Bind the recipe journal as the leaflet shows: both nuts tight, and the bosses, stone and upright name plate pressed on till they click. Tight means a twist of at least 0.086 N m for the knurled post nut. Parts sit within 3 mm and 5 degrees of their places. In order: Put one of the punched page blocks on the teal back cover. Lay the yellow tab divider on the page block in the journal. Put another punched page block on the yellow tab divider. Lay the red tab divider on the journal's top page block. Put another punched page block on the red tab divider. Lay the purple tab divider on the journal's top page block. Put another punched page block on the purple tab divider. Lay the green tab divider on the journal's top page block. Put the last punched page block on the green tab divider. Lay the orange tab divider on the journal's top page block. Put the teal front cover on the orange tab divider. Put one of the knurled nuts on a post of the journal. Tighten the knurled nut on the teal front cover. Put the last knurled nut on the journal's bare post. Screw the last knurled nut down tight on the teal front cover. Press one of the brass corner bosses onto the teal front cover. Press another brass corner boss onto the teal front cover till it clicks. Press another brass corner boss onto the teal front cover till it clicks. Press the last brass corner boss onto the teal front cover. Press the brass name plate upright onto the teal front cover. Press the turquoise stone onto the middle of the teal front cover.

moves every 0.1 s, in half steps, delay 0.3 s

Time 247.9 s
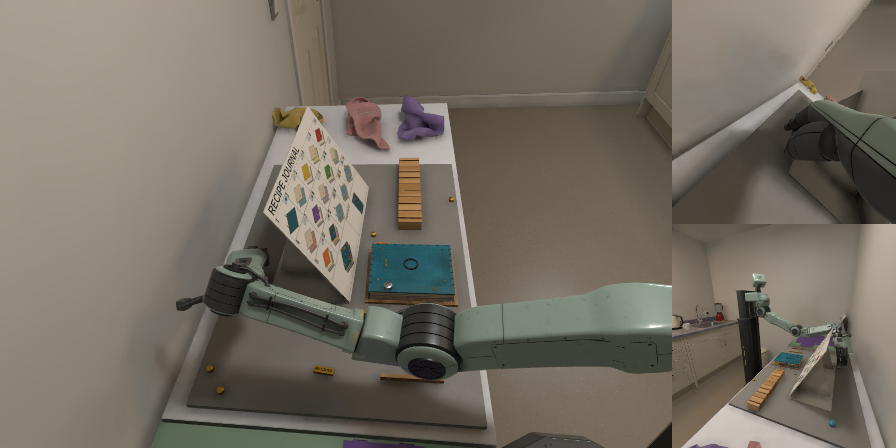C542 R435689413498598520495480598018t518589624i527625649m505626650r484626645e524655352

R500500500
hold
Rt499492507i499500500m500492500r500498501
Rt499466522i497500500m500462493r500474501
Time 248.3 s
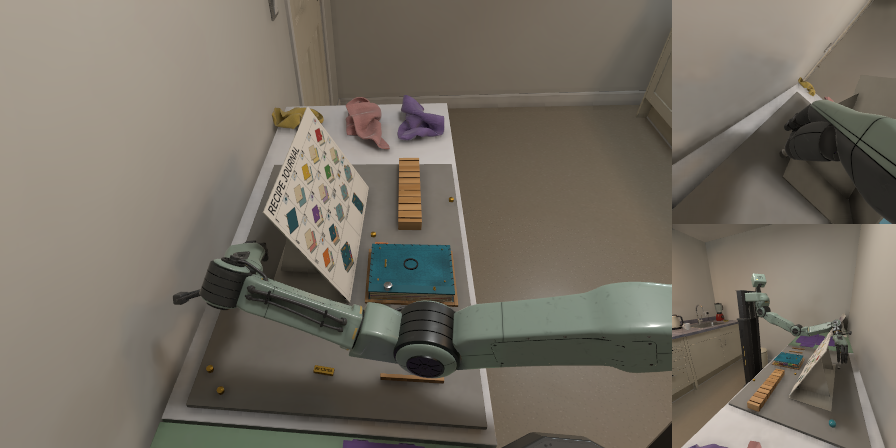C542 R435686413498598520495480598018t518589624i527625649m505626650r484626645e524654352

Rt500429527i494500499m501435468r501437482
Rt502415517i494500499m503440447r502428452
Rt502432504i497500500m499465453r503451436
Rt501460496i495505498m500488470r502483453
Ri498501500m501498489
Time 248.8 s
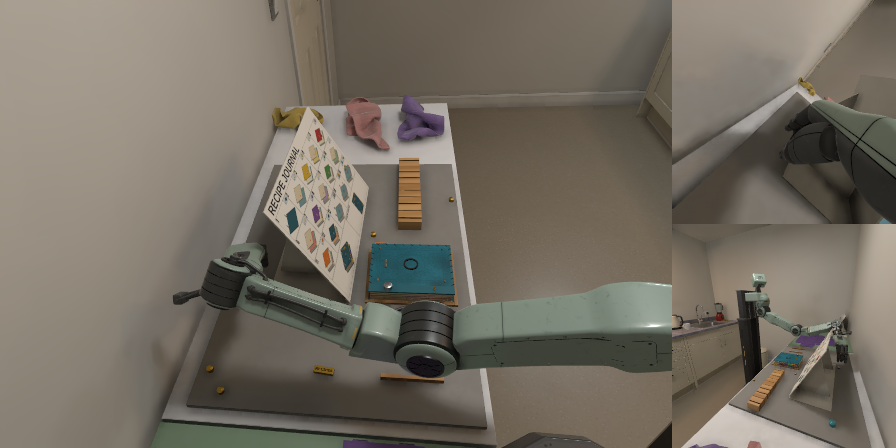C542 R435686413498598520495480598029t517558644i524625649m509587641r484597645e524654352

Rm501500495r500501494
Rr500500498
R504502505497500500500t500503501i499498501
R514508521493504500500t500507501i499496501
